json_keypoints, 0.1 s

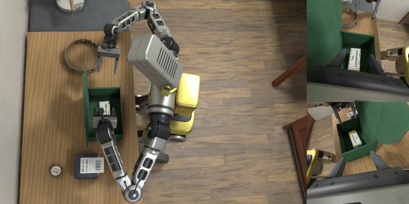R 344 -90 159, -2 82 -57, 100 3 0, 74. L 316 128 164, 14 -75 -64, -99 -14 -6, 68. Base. Camera 195 574 1650, -7 -33 -94, -99 -12 12
{"right": {"points": [346.9, -188.1, 227.3, 297.1, -91.1, 158.6, 391.1, -88.2, 158.9]}, "left": {"points": [298.7, 218.1, 241.4, 272.1, 121.6, 161.9, 359.2, 133.6, 167.0]}, "base": [0.0, 0.0, 0.000]}

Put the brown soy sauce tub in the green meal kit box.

{"right": {"points": [346.9, -187.9, 227.7, 297.1, -90.9, 158.9, 391.1, -88.1, 159.2]}, "left": {"points": [293.4, 244.3, 286.7, 262.5, 148.2, 207.4, 352.9, 154.4, 217.0]}}
